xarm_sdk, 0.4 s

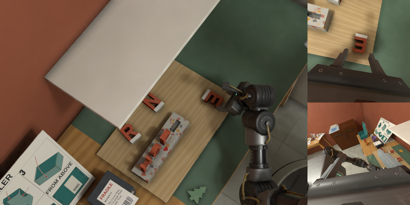R 320 8 590, 10 89 -44, 99 -14 -5, 110. L 549 37 68, 53 3 -85, 5 -100 0, 62. Base. Camera 278 656 1634, 28 -28 -92, -80 -60 -6
right.set_servo_cartesian([320.1, 7.6, 590.2, -174.1, -63.9, 76.8])
right.set_gripper_position(850)
left.set_servo_cartesian([548.7, 37.5, 67.5, -179.8, -31.8, 2.5])
left.set_gripper_position(480)
base.move(0.0, 0.0, 0.0)

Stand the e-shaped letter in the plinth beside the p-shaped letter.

right.set_servo_cartesian([320.2, 7.4, 590.2, -174.1, -63.9, 76.8])
left.set_servo_cartesian([564.8, 38.4, 37.1, -179.7, -31.9, 2.5])
base.move(0.1, 0.0, 0.0)
